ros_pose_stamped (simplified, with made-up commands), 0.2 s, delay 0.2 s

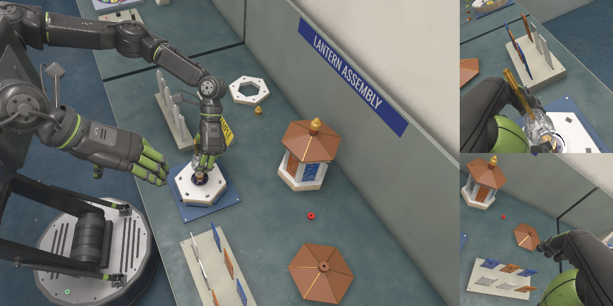R 400 -285 1201, 0 0 -100, 100 0 0, 96, tips 15 -12 123, 21 106 124, 4 106 125, -13 107 122, -28 104 102. L 513 -55 894, -35 -9 -93, -24 97 0, 30, tips 14 -24 124, 24 -70 126, 6 -70 126, -10 -43 56, -22 -42 51. Base. Camera 547 -664 1731, 6 60 -80, 100 -10 0
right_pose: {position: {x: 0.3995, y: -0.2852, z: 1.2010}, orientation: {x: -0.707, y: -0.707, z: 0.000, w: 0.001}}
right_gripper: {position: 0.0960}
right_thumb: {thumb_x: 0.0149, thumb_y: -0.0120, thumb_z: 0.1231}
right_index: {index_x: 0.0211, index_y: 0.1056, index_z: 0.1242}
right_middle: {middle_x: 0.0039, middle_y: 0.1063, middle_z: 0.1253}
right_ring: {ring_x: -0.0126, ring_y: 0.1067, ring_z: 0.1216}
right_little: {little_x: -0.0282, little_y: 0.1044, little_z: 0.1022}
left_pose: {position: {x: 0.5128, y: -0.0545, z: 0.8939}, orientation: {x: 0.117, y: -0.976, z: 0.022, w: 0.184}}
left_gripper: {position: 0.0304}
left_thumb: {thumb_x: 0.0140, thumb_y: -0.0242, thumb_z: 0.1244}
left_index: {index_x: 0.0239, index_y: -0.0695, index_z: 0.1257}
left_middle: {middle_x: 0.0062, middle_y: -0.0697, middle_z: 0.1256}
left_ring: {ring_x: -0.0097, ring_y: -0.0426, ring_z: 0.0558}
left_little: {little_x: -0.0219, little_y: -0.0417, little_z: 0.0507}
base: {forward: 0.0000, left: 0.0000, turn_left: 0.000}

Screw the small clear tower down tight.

right_pose: {position: {x: 0.3993, y: -0.2857, z: 1.2010}, orientation: {x: -0.707, y: -0.707, z: 0.000, w: 0.001}}
left_pose: {position: {x: 0.5122, y: -0.0547, z: 0.8927}, orientation: {x: 0.249, y: -0.951, z: 0.044, w: 0.177}}
left_gripper: {position: 0.0421}
left_thumb: {thumb_x: 0.0142, thumb_y: -0.0180, thumb_z: 0.1245}
left_index: {index_x: 0.0239, index_y: -0.0759, index_z: 0.1258}
left_middle: {middle_x: 0.0061, middle_y: -0.0755, middle_z: 0.1257}
left_ring: {ring_x: -0.0098, ring_y: -0.0412, ring_z: 0.0573}
left_little: {little_x: -0.0214, little_y: -0.0415, little_z: 0.0508}
base: {forward: -0.0001, left: 0.0001, turn_left: 0.000}
